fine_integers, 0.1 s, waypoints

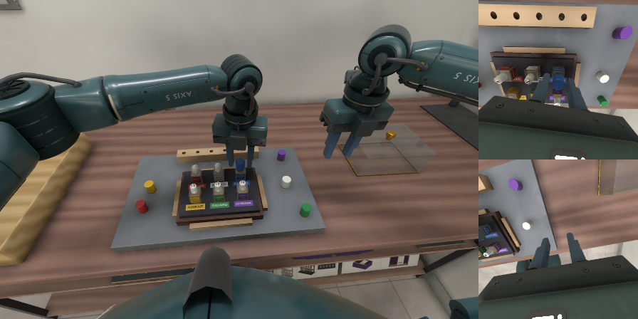R 425 -261 157, 0 0 -100, 0 -100 0, 34. L 463 -48 111, 1 -1 -100, -22 -98 0, 34. Base. Camera 110 -8 476, 70 -7 -71, -10 -99 0
42527,-26120,15743,-31376,70,-9,3394,46279,-4772,11052,31184,-3397,98,3360,0,0,0

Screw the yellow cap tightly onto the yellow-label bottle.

42536,-26125,15788,-31406,64,-12,3394,46293,-4570,13079,31364,-864,99,3360,24,29,-4
